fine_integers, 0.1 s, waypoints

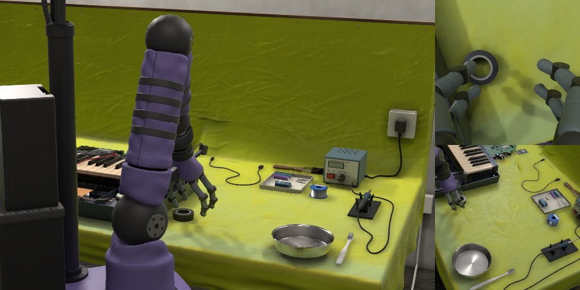R 307 325 55, 28 16 -95, 50 -87 -1, 75, tips 19 -45 146, 18 45 147, -18 45 147, -18 -45 146. Camera -348 -1314 672, 39 89 -25, 92 -40 2
30688,32508,5487,-29150,-7711,-4789,7453,1857,-4548,14639,1842,4505,14658,-1842,4504,14658,-1842,-4531,14650

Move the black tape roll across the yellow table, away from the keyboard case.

30806,32631,5625,-29653,-6505,-4891,7506,1856,-4560,14636,1842,4584,14657,-1842,4584,14657,-1842,-4579,14647
